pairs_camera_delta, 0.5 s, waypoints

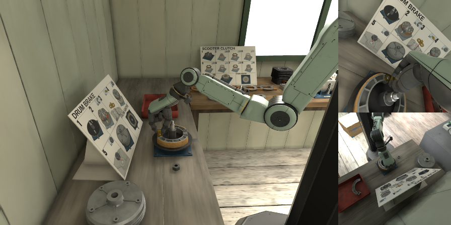R -41 72 938, -1 89 46, -100 -3 3, 1, tips 19 42 148, 22 69 150, 8 54 76, -14 52 67. Camera 575, 0 -89 -45

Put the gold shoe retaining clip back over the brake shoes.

position x=+0 y=+11 z=+6 rotation rx=+0.3 ry=+0.1 rz=-0.3 grip=-1 thumb thumb_x=+1 thumb_y=+14 thumb_z=-4 index index_x=+2 index_y=-13 index_z=-5 middle middle_x=+0 middle_y=+0 middle_z=+0 ring ring_x=+0 ring_y=+0 ring_z=+0
